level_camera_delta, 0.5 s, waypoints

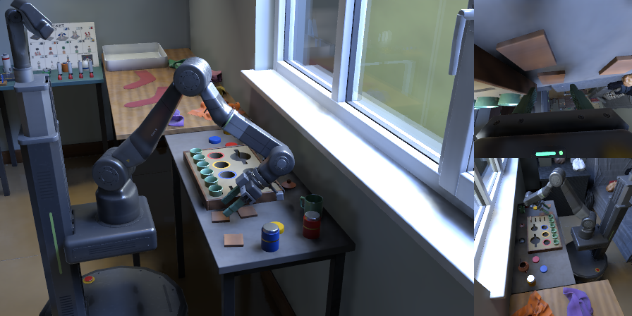R -32 801 1381, -74 67 -7, 8 -1 -100, 68. Base. Camera 1584, 0 42 91, 100 0 0

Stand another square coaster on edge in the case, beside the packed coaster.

R500524500500500500477 B500500501
